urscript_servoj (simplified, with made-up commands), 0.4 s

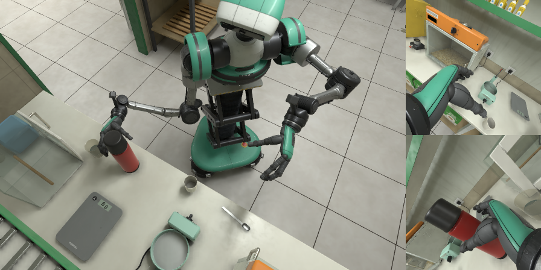R joints 22 3 91 115 69 -84 27, 299 -597 156, 94 35 0, 35 -94 -1, 96, tips 15 -10 124, 21 103 125, 4 104 125, -13 105 122, -28 102 103. L joints 95 24 -67 94 -117 52 -83, 566 -130 341, 2 -86 -52, -100 -3 0, 96, tips 15 9 124, 21 -103 125, 4 -103 125, -13 -104 122, -28 -102 103. Torso joints 244. Camera 816 -366 1022, -48 12 -87, 24 97 0
right: servoj([0.3883, 0.0477, 1.5949, 2.0118, 1.2100, -1.4633, 0.4783])
right: rq_move(0)
right: set_thumb([0.015, -0.010, 0.124])
right: set_index([0.021, 0.103, 0.125])
right: set_middle([0.004, 0.104, 0.125])
right: set_ring([-0.013, 0.105, 0.122])
right: set_little([-0.028, 0.102, 0.103])
left: servoj([1.6632, 0.4208, -1.1688, 1.6432, -2.0346, 0.9002, -1.4473])
left: rq_move(0)
left: set_thumb([0.015, 0.009, 0.124])
left: set_index([0.021, -0.103, 0.125])
left: set_middle([0.004, -0.103, 0.125])
left: set_ring([-0.013, -0.104, 0.122])
left: set_little([-0.028, -0.102, 0.103])
set_torso([0.244])

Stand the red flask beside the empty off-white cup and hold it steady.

right: servoj([0.4392, -0.0318, 1.4967, 2.0226, 1.1244, -1.3763, 0.4411])
left: servoj([1.6644, 0.4203, -1.1681, 1.6431, -2.0336, 0.9012, -1.4475])
left: set_thumb([0.015, 0.010, 0.124])
